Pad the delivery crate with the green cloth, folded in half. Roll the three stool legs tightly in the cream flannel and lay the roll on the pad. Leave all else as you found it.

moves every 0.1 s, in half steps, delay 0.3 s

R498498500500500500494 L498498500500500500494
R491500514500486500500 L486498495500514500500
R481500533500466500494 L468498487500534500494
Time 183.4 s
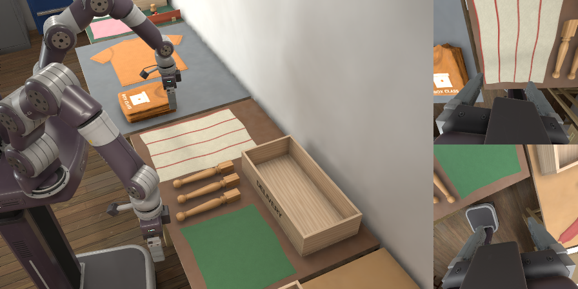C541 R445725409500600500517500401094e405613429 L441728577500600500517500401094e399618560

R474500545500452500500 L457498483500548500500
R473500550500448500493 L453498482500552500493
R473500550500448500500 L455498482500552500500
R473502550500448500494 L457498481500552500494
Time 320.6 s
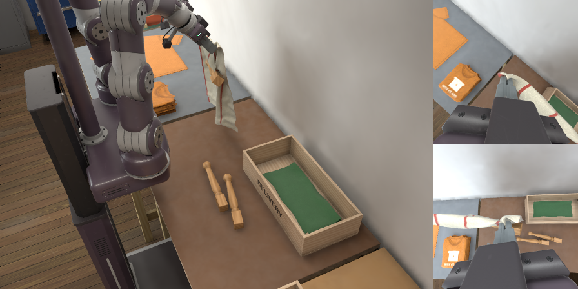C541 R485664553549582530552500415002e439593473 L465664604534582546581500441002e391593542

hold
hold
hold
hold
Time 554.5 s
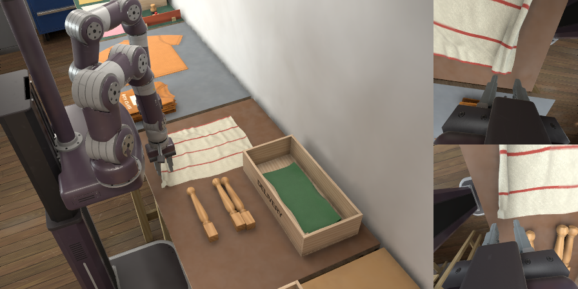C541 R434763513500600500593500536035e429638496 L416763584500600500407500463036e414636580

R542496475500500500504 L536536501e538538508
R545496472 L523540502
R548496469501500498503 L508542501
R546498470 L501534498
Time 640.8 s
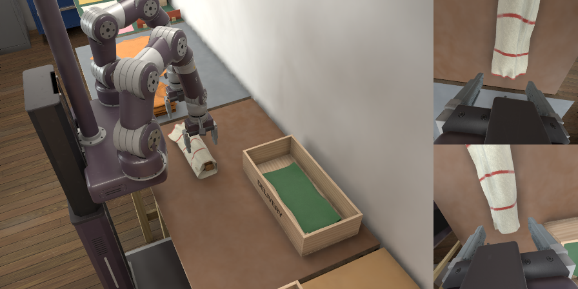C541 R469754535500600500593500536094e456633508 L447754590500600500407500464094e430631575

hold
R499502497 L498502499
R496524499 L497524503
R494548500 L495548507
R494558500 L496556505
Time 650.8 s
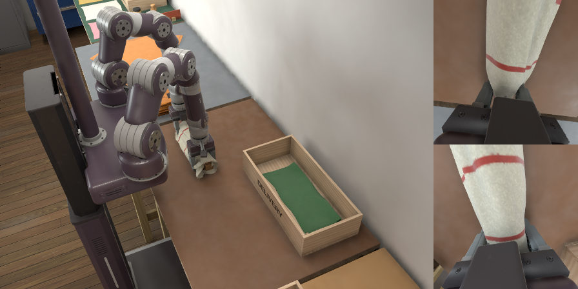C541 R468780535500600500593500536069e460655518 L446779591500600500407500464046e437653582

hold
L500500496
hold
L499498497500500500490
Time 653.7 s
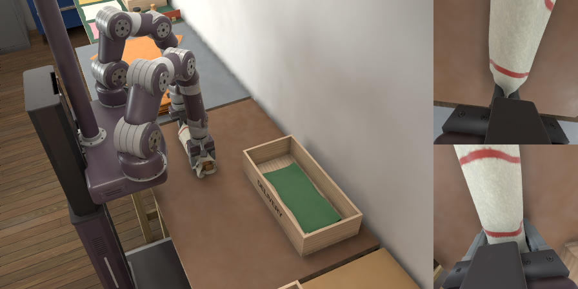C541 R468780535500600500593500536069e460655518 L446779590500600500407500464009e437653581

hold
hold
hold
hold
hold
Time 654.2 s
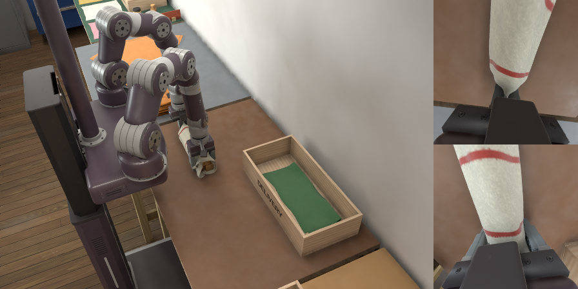C541 R468780535500600500593500536069e460655518 L446779590500600500407500464009e437653581

hold
hold
hold
hold
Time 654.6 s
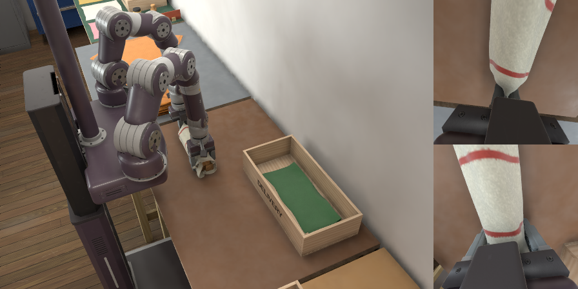C541 R468779535500600500593500536069e460654518 L446779590500600500407500464009e437653581

hold
hold
hold
hold
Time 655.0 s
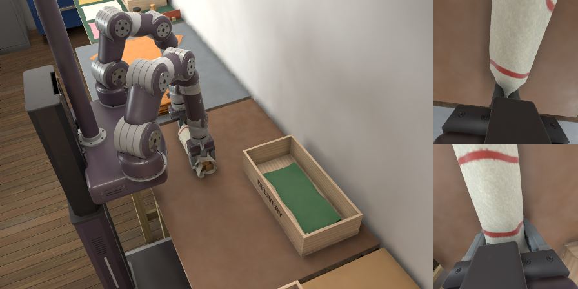C541 R468780535500600500593500536069e460654518 L446779590500600500407500464009e437653581

hold
hold
hold
hold
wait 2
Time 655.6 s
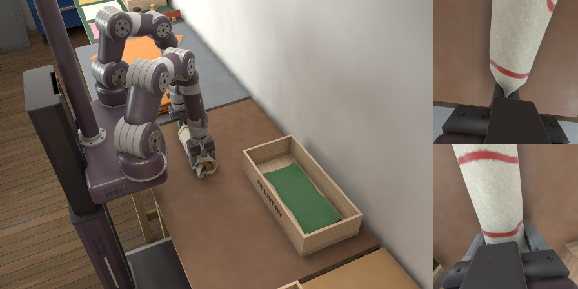C541 R468780535500600500593500536069e460654518 L446779590500600500407500464009e437653581

hold
hold
hold
hold
hold
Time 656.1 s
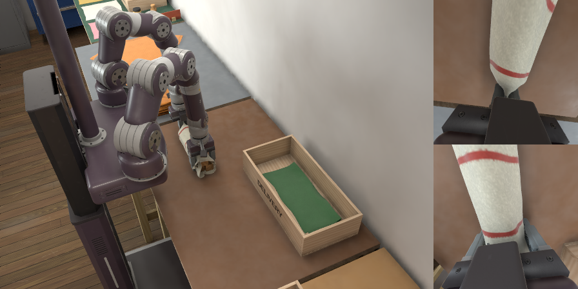C541 R468780535500600500593500536069e460654518 L446779590500600500407500464009e437653581

hold
hold
hold
hold
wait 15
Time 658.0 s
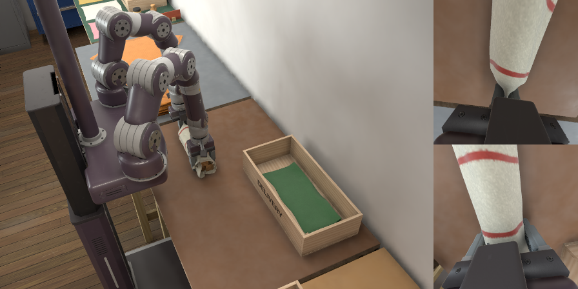C541 R468780535501600500593499536069e460655518 L446779590500600500407500464009e437653581

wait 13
R499498497 L501492496
R500496496 L502484494
R500492494 L501478492
R501486492 L502474490
R504480489500500500497 L503468486
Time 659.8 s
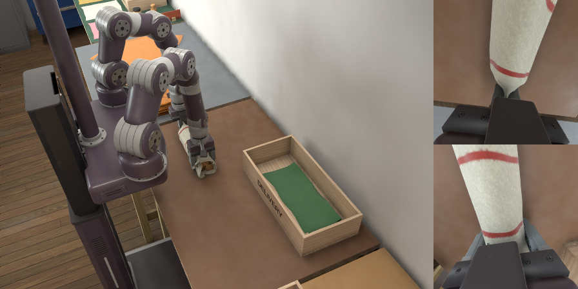C541 R468779535500600500593500536069e460654518 L447778590501600500407500464009e436651581

R507474481 L508466480
R515476467 L516472465
R524482451 L522480451499500502500
R532490435 L530488435e524490451
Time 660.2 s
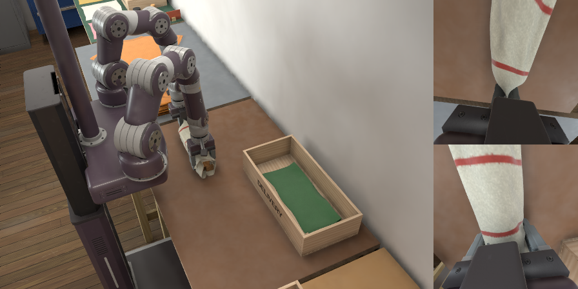C541 R469776533500600500593500536069e461650516 L447772588501600500407501464009e436646578

R539494423500500500500 L537494422e522498440
R541496417 L539496417e522502438
R540498415 L539498417e522502438
R539498417 L538498416e520504439
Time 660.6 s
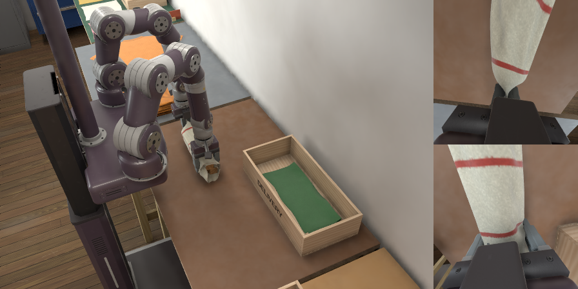C541 R474773522500600500593500536069e468647509 L453769577500600500407500464009e441643567

R541498417 L539498417
R543496418 L539498417
R543496418 L540498415
R543494418 L540498415
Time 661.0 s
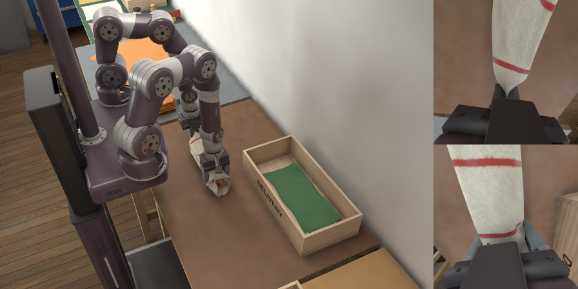C541 R483773504500600500593500537068e479646497 L462769559500600501407500464009e446644554

R543496418 L539498417
R543496418 L539496417
R543496418 L539498419498500499500
R542494420 L538498420
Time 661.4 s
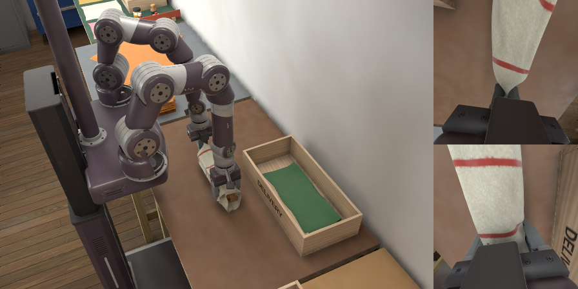C541 R492773486499600501593500537068e487646481 L471769541500600501407500464009e449645541

R541494424 L536498424
R535494432 L533496433
R530494441 L527496442
R528494446e511498457 L526496446
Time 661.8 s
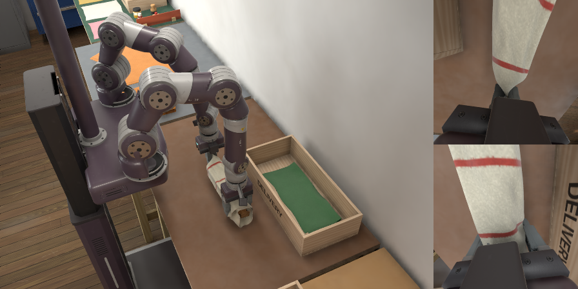C541 R501773469499600501593500536068e495646466 L480768524500600501407500464009e452648530

R525494452e508500462 L523496453
R515494472e509498478 L514496471e498512488
R506496491e505500493
Re499500502
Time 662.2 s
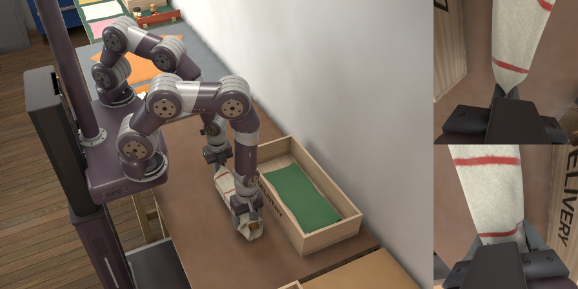C541 R507773457500600501593500536068e499645455 L486768511500600501407500464009e453651524

Re499500502
Re500502500 L497498501
Re500502500
Re498500499
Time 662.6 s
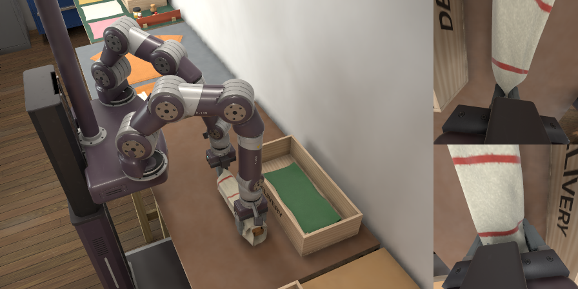C541 R509772454500600501593500536068e500645455 L488768509500600501407500464009e453652524

Re498500499
Re499500502
Re500500500
Re500500500
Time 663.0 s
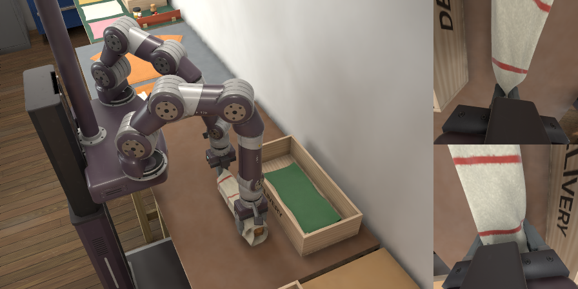C541 R509773454500600501593500536068e500645455 L488768509500600500407500464009e453652524

Re500502500
Re500502500
Re500500500
Re500500500
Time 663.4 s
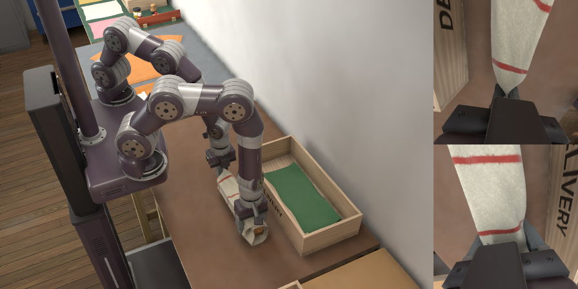C541 R509772454500600501593500537068e499645455 L488768509500600500407500464009e453652524

Re500500500
Re500500500
Re500500500
Re500500500
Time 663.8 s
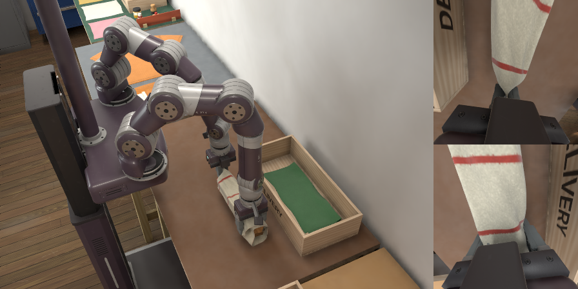C541 R509772454500600501593500537068e500645455 L488768509500600500407500464009e453652524

Re500500500
Re395526510
Re396526508
Re396526508
